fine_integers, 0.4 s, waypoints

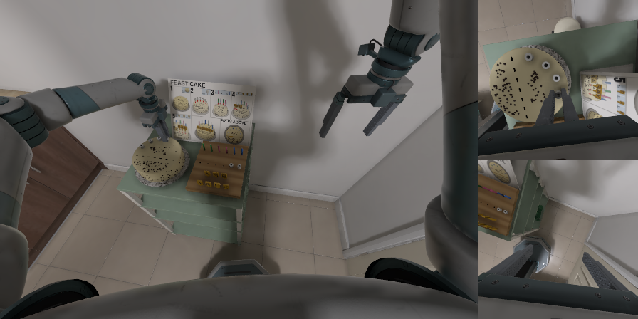R 491 -347 333, -1 0 -100, 0 -100 0, 128. L 715 304 110, 0 0 -100, 98 -22 0, 17. Base. Camera 130 -3 712, 59 -4 -81, -6 -100 0
49112,-34689,33281,-31407,44,86,12800,71509,30366,11012,-24478,-19645,-16,1680,0,0,0

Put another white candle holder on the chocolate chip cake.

49117,-34678,33283,-31410,43,86,12800,71577,30350,9832,-24485,-19640,-32,0,0,2,-4
